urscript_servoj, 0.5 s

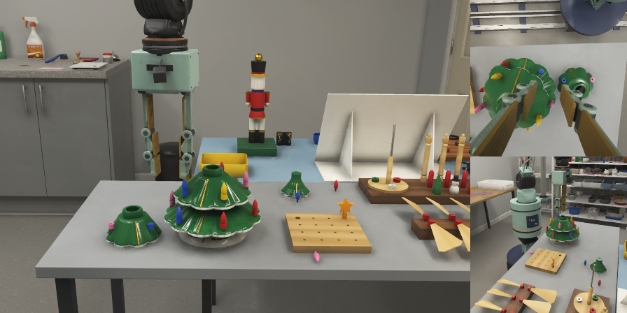R joints 0 18 129 -1 33 154, 572 -1 187, 0 -1 -100, -45 90 -1, 50. Torso joints 16. Base. Camera -134 -677 513, 78 55 -30, 58 -81 1
servoj([-0.0005, 0.3228, 2.2454, -0.0099, 0.5716, 2.6883])
rq_move(183)
set_torso([0.016])
set_base([0.000, 0.000, 0.0000])

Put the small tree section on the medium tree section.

servoj([-0.1592, 0.3635, 2.3089, -0.0017, 0.4746, 2.3635])
rq_move(163)
set_base([0.000, 0.000, -0.0005])
